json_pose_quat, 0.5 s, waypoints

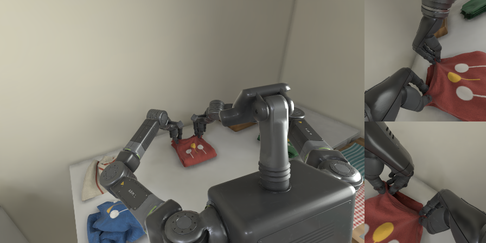R 673 -56 53, 4 8 -100, 99 12 5, 0, tips 15 35 124, 22 50 126, 2 48 126, -13 47 122, -28 49 109. L 665 57 54, 0 -7 -100, -65 76 -5, 0, tips 16 -36 124, 21 -51 126, 8 -51 126, -13 -47 122, -27 -49 110. Base. Camera -154 299 675, 82 -27 -51, -34 -94 -5
{"right": {"position": [0.673, -0.056, 0.053], "rotation": [0.010, -0.660, -0.750, -0.042], "gripper": 0.000, "thumb": [0.015, 0.035, 0.124], "index": [0.022, 0.050, 0.126], "middle": [0.002, 0.048, 0.126], "ring": [-0.013, 0.047, 0.122], "little": [-0.028, 0.049, 0.109]}, "left": {"position": [0.665, 0.057, 0.054], "rotation": [0.010, 0.348, -0.937, 0.032], "gripper": 0.000, "thumb": [0.016, -0.036, 0.124], "index": [0.021, -0.051, 0.126], "middle": [0.008, -0.051, 0.126], "ring": [-0.013, -0.047, 0.122], "little": [-0.027, -0.049, 0.110]}, "base": [0.000, 0.000, 0.000]}

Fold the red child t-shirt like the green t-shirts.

{"right": {"position": [0.677, -0.055, 0.042], "rotation": [0.008, -0.661, -0.750, -0.041], "thumb": [0.020, 0.071, 0.107], "index": [0.018, 0.028, 0.115], "middle": [0.005, 0.036, 0.119], "ring": [-0.013, 0.046, 0.122], "little": [-0.028, 0.050, 0.109]}, "left": {"position": [0.669, 0.060, 0.042], "rotation": [0.006, 0.354, -0.935, 0.031], "thumb": [0.020, -0.073, 0.106], "index": [0.019, -0.028, 0.115], "middle": [0.005, -0.040, 0.119], "ring": [-0.012, -0.047, 0.121]}}
